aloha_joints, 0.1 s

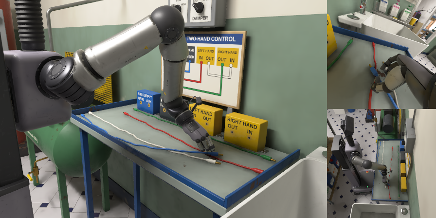R joints 138 40 5 120 73 72 16, 414 -378 27, 42 -25 -87, -51 -86 0, 14, tips 13 19 91, 15 55 91, 6 36 62, -9 33 55. Torso joints 699. Base. Camera -270 -772 386, 73 63 -27, 66 -75 1
[2.408, 0.704, 0.079, 2.092, 1.273, 1.248, 0.276, 0.18, 0.013, 0.019, 0.091, 0.015, 0.055, 0.091, 0.006, 0.036, 0.062, -0.009, 0.033, 0.055, 0.699, 0.000, 0.000, 0.000]

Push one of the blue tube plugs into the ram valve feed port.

[2.409, 0.705, 0.079, 2.092, 1.272, 1.248, 0.276, 0.13, 0.014, 0.023, 0.091, 0.014, 0.054, 0.091, 0.006, 0.036, 0.062, -0.009, 0.034, 0.055, 0.699, 0.000, 0.000, 0.000]
